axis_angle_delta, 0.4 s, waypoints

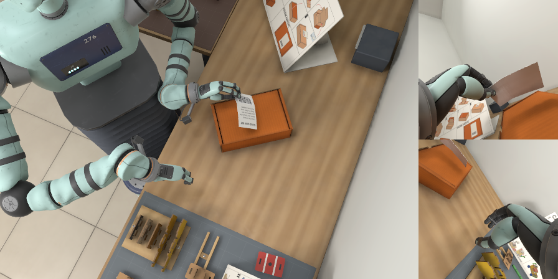R 432 45 155, 0 0 -100, 60 80 0, 35, tips 13 16 105, 17 64 105, 3 63 105. L 298 323 149, 50 71 -49, -9 -52 -85, 0, tips 12 -37 104, 17 -45 105, 4 -46 105. Base. Camera 759 75 1212, -34 9 -94, 50 86 -9

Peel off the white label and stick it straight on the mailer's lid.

right position: 0.0 0.0 0.0; gripper: 3.5; thumb: 0.0 0.0 0.0; index: 0.0 0.0 0.0; middle: 0.0 0.0 0.0
left position: 0.0 0.0 0.0; gripper: 0.0; thumb: 0.1 -1.2 -0.5; index: -0.1 0.9 -0.4; middle: 0.0 0.6 -0.3
base: 0.0 0.0 0.0
